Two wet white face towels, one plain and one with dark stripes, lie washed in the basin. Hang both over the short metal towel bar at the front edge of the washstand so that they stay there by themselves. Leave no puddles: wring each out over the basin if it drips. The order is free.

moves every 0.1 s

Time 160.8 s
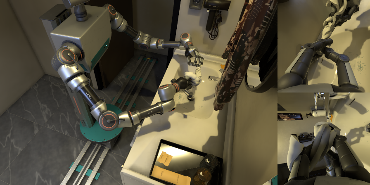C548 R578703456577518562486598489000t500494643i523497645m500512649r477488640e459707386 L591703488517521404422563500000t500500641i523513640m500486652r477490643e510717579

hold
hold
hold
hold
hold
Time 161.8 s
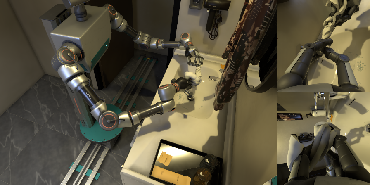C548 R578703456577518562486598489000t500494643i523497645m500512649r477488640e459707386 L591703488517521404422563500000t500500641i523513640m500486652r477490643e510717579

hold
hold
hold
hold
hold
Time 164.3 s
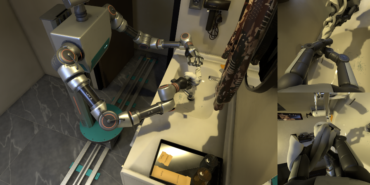C548 R578703456577518562486598489000t500494643i523496645m500512649r477488640e459707386 L591703488517521404422563500000t500500641i523513640m500486652r477490643e510717579

hold
hold
R499498497517505513500 L501499503504504478500
R499498497534509527500 L501499503508508457500
R499499498540510532500 L500499502509510450500
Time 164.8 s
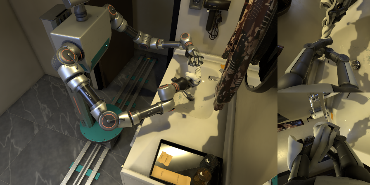C548 R578703456577517562473596507000t500494643i523496645m500512649r477488640e459706385 L591703488517521404438578506000t500500640i523513640m500486652r477491643e510717579

R499500498540509532500 L500500502509511449500
R500500498540509532500 L501500502510511449500
R500499499540510533500 L501500502510510449500e499502497
R500499499541510533500 L500499502509511448500
R499499498541509532500 L500499501509511449500
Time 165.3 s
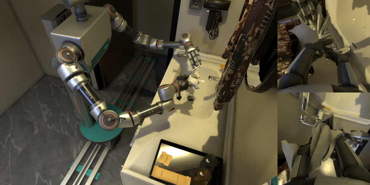C548 R578703456577517561436526572000t500496642i523495645m500513649r477488640e460701381 L591703489517520404540588526000t500499640i523513640m500486652r477493642e509718577

R499500499540509532500t500519488 L500500500509510450500
R500499500540509532500 L500500500509510450500
R500499500540509532500 L500500501510511450500
R500500500539509531500 L500500501510511450500e500501497
R500500500539509531500 L500500500509510450500
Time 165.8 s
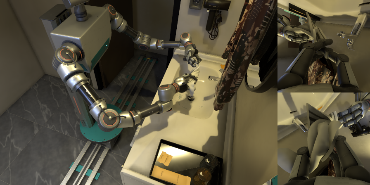C548 R578703455577517562457442570000t500497642i523494644m500514649r477488640e461696378 L591703489517521404595521522000t500498640i523513640m500485652r477493642e509718577

R500500500539509532500t500517490i500494496m500477490r500500501 L500500499509510450500
R499500500539509532500t500499502i500513505m500495499r500519509 L500499500510511450500
R499499499539509531500t500459511i500544511m500531504r500550514 L500500500510511450500
R500500500539509531500t500437507i500573505m500552500r500571508 L500500500509511450500
R500500500539509531500t500431500i500565500m500556495r500560501 L499500500509511450500e498502496
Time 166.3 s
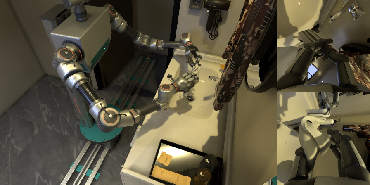C548 R578703455577517561522402500050t500470651i523530654m500538654r477530654e461692376 L591703489517521404566425496000t500498639i523513640m500485652r477493642e509718577

R500500500539509531500t500443487i500538495r500538495 L500500500509511450500
R500500500539509531500t500458482i500520494r500523493 L500500500509510450500
R499500501539509531500t500472483m500505497 L500499500509510450500t500487492
R499500501539509531500t500484489m500501500r500508497 L500500500509511450500
R500500500539509531500t500493495 L500500500509511450500
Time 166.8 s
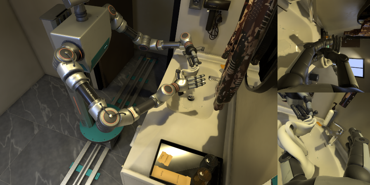C548 R577703455577517561560449439126t500411637i523572647m500574646r477572647e461692375 L591703489518521404484404476000t500497639i523513640m500485652r477493642e509718576

R500500500535508529500t500500499 L500500500509510450500e499502498
R500498501516505521500t500505504 L500500501510510450500
R500497501495501513500t500509506 L500500500510511450500
R500498501487499510500t500511507 L500500500509511450500
R501498500485499510500t500511507 L500500501508510453500e499502497
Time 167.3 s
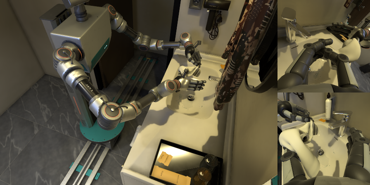C548 R578703456574532559563496423126t500415639i523574647m500574647r477574647e466676372 L591703489518521404406474477000t500496639i523513640m500485652r477493642e509719576

R500498500485499510500t500510506 L500500500505506471500
R500498500485499510500t500509505 L500500500502502490500
R500498501485498510500t500507504
R501498500486499510500t500505503e515433524 L500499500
R501498499491500506500t500501501
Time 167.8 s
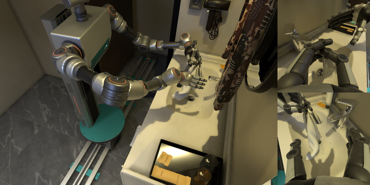C548 R578703456565559548567487426126t500426646i523574647m500574647r477574647e475641379 L591703489518521404402500481000t500496639i523513640m500485652r477493642e508719575

Rt500499499m500500499 L500499500
hold
hold
Rm500501500
hold
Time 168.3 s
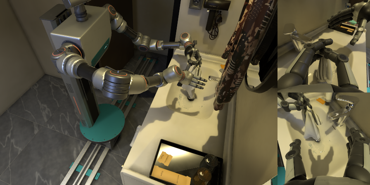C548 R578703455564561547567486427126t500425645i523574647m500573646r477574647e476637380 L591703489518521404402500481000t500496639i523513640m500485652r477493642e508719575

hold
R500500501 L500500501
hold
hold
hold
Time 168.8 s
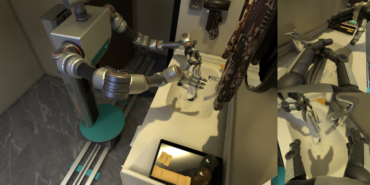C548 R578703456564561547567486427126t500425645i523574647m500574647r477574647e476637381 L591703489518521404402500481000t500496639i523513640m500485652r477493642e508719575

hold
hold
hold
hold
hold
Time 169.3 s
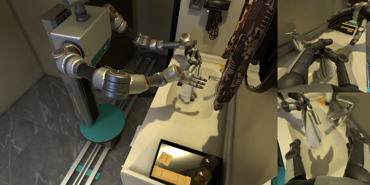C548 R578703456564561547567486427126t500425645i523574647m500574647r477574647e476637381 L591703489518521404402500481000t500496639i523513640m500485652r477493642e508719575

hold
hold
hold
hold
hold
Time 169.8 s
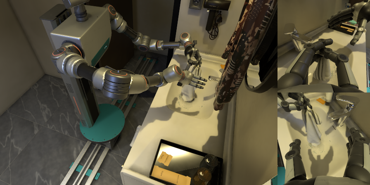C548 R578703456564561547567486427126t500425645i523574647m500574647r477574647e476637381 L591703489518521404402500481000t500496639i523513640m500485652r477493642e508719575

hold
hold
hold
hold
hold
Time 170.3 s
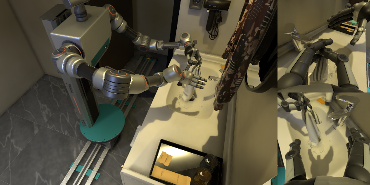C548 R578703456564561547567486427126t500425645i523574647m500574647r477574647e476637381 L591703489518521404402500481000t500496639i523513640m500485652r477493642e508719575

hold
hold
hold
hold
hold
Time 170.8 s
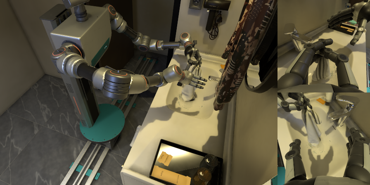C548 R578703456564561547567486427126t500425645i523574647m500574647r477574647e476637381 L591703489518521404402500481000t500496639i523513640m500485652r477493642e508719575

hold
hold
hold
hold
hold
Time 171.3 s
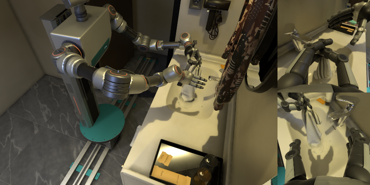C548 R578703456564561547567486427126t500425645i523574647m500574647r477574647e476637381 L591703489518521404402500481000t500496639i523513640m500485652r477493642e508719575

hold
hold
hold
hold
hold
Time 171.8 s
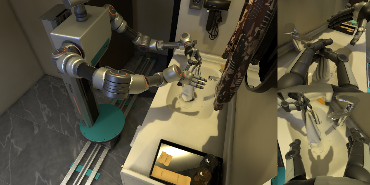C548 R578703456564561547567486427126t500425645i523574647m500574647r477574647e476637381 L591703489518521404402500481000t500496639i523513640m500485652r477493642e508719575

hold
hold
hold
hold
hold
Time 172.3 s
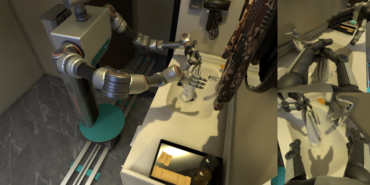C548 R578703456564561547567486427126t500425645i523574647m500574647r477574647e476637381 L591703489518521404402500481000t500496639i523513640m500485652r477493642e508719575

hold
hold
hold
hold
hold
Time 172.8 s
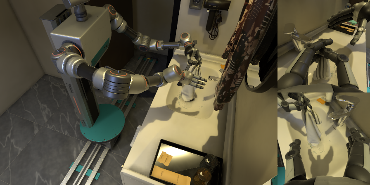C548 R578703456564561547567486427126t500425645i523574647m500574647r477574647e476637381 L591703489518521404402500481000t500496639i523513640m500485652r477493642e508719575

hold
hold
hold
hold
hold
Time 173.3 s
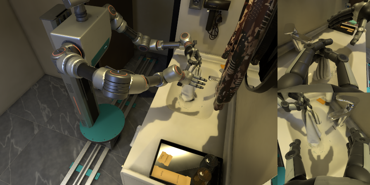C548 R578703456564561547567486427126t500425645i523574647m500574647r477574647e476637381 L591703489518521404402500481000t500496639i523513640m500485652r477493642e508719575

hold
hold
hold
hold
hold
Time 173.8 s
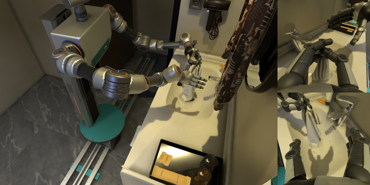C548 R578703456564561547567486427126t500425645i523574647m500574647r477574647e476637381 L591703489518521404402500481000t500496639i523513640m500485652r477493642e508719575

R488495494495496497500 L499495499
R476491488489492494500 L499490499501500500500
R472489485487491493500 L498484498502500500500
R473490486488490493500 L497479497503500500500
R475491487488490493500 L498474497503499501500
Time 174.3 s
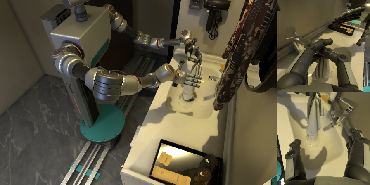C548 R567698450564563544573467440126t500425645i523574647m500574647r477574647e468631373 L590696488518524405402500481000t500496639i523513640m500485652r477493642e511716577

R476492488487491493500 L498470497503499501500
R479493491488491493500 L497464497504499501500
R481495492488491492500 L496459496505499501500e518478501
R484496494488491491500 L496454495506499501500e521472498
R486497495489492491500 L496450494506499501500e522467498
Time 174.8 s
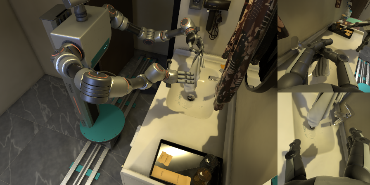C548 R556695445567563540574446461126t500425645i523574647m500574647r477574647e459627367 L589679487520531407402500479000t500496639i523513640m500485652r477493642e520705578

R488497496489492491500 L496452495505498501500e521466497
R489498497489492491500e490507491 L495457496505498501500e518468495
R489498499489492491500e491512490 L496462496505499501500
R490499499489492490500e491513490 L497467496504499501500
R491499498489492490500e491512491 L498472497503499501500
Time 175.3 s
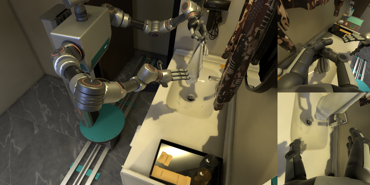C548 R549694443572558538566425489126t500425645i523574647m500574647r477574647e453632362 L586653484522541411403500476000t500496639i523513640m500485652r477493642e530688575

R491499499489491490500e491508492 L499477498
R491500499489491490500 L499483498502500500500
R490499499490492490500 L499489499
R490499499490492490500e491513493 L499494500
R492499499490493491500e491512492
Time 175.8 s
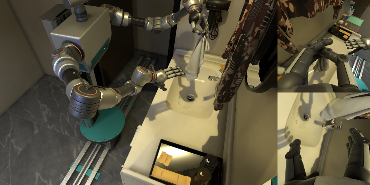C548 R544693443577551538549414515126t500425645i523574647m500574647r477574647e449637358 L586645483522544413403500475000t500496639i523513640m500485652r477493642e532681573

R495500499494495495500
R499500500498498498500
R500500500 L500500500
hold
hold
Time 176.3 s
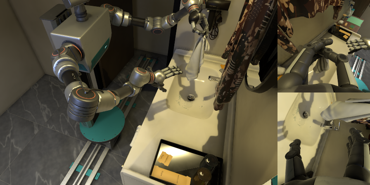C548 R543692442578550539544413522126t500425645i523574647m500574647r477574647e447638357 L586645483522544413403500475000t500496639i523513640m500485652r477493642e532681573

hold
R500500499
L500500499
R500500499
L500499500
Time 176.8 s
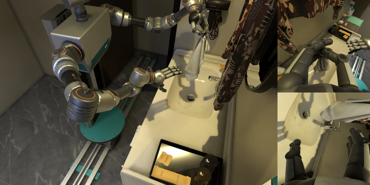C548 R543692442578550539545413522126t500425645i523574647m500574647r477574647e447638357 L586645483522544413403500475000t500496639i523513640m500485652r477493642e532681573

hold
hold
hold
L500500500
hold
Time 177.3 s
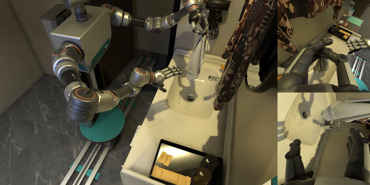C548 R543692442578550539545413522126t500425645i523574647m500574647r477574647e447638357 L586645483522544413403500475000t500496639i523513640m500485652r477493642e532680573

hold
hold
hold
hold
hold
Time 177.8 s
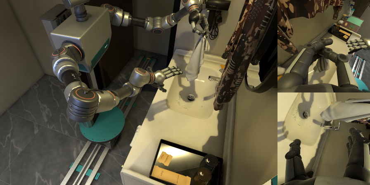C548 R543692442578550539545413522126t500425645i523574647m500574647r477574647e447638357 L586645483522544413403500475000t500496639i523513640m500485652r477493642e532681573

R483516500499502502500 L497500497500499500500
R467531500499504504500e489526491 L493500493
R461535499499505504500 L489500488
R460536499498505504500 L485501484
R461536500498504504500 L483502481499499500500
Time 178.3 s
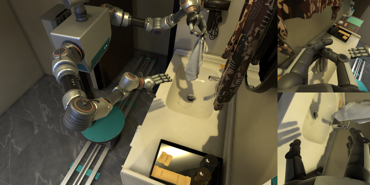C548 R527707442577555532551417521126t500425645i523574647m500574647r477574647e442650353 L581645478523544413403500475000t500496639i523513640m500485652r477493642e532681572

R462536501498504504500e487533495 L480502478498499500500
R462536500498504505500e486534496 L475502474498499500500
R462536500499504504500e484538499 L471502469499499499500
R465538500499504503500e483538499 L468503465499498499500
R468540500499504502500e482540502 L465503462498498500500
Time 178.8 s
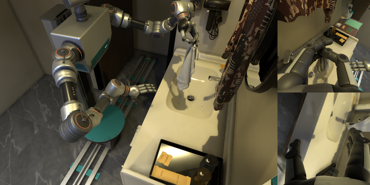C548 R506728442575561525558421519126t500425645i523574647m500574647r477574647e434669351 L567647462526541413404501471000t500496639i523513640m500485652r477493642e532685565

R474543501500503500500 L464503461498499500500
R479546501501503498500 L464503461498498499500e497504472
R484550501501502496500e482539509 L464503461498498499500e495504470
R487552502501502495500 L465503462498498500500e495503470
R488552502502501494500 L467503465498499500500e495501472
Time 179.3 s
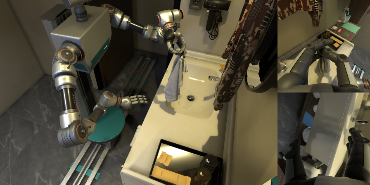C548 R496751442578558521556419515126t500425645i523574647m500574647r477574647e425691356 L549648443529538412405500468000t500496639i523513640m500485652r477493642e530687549

R489549502502501495500 L470503468498499499500e494501473
R493530501501500497500 L475502473e494500475
R498509501 L478501477499499500500
L481501480499499500500
L485501484499499500500
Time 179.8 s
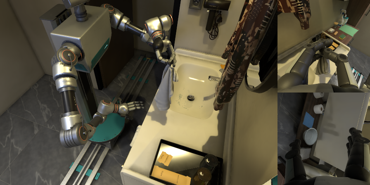C548 R492767443582553522551415513126t500425645i523574647m500574647r477574647e423698359 L534650426532535412406500466000t500496639i523513640m500485652r477493642e527687536

L489501488
L492501492
R500500500 L496501496500499499500
hold
hold
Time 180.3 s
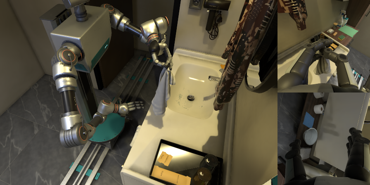C548 R492767443582553522551415513126t500425645i523574647m500574647r477574647e423698359 L530650422533534412406500465000t500496639i523513640m500485652r477493642e525687533

hold
hold
hold
hold
B500500498
